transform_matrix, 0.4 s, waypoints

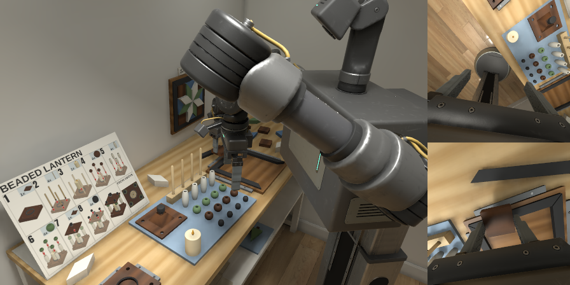R 254 -595 84, 0 0 -100, -74 -68 0, 58. L 316 -18 333, 0 0 -100, 0 -100 0, 110. Base. Camera 457 646 779, -12 -87 -47, -99 12 3
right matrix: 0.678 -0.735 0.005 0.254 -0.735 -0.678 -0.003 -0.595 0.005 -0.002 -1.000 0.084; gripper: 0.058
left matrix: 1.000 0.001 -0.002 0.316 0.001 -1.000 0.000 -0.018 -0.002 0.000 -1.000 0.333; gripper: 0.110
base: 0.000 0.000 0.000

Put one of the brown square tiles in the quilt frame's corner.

right matrix: 0.755 -0.655 0.003 0.154 -0.655 -0.755 0.001 -0.629 0.001 -0.003 -1.000 0.078; gripper: 0.048
left matrix: 1.000 0.001 0.000 0.317 0.001 -1.000 0.000 -0.019 0.000 0.000 -1.000 0.333
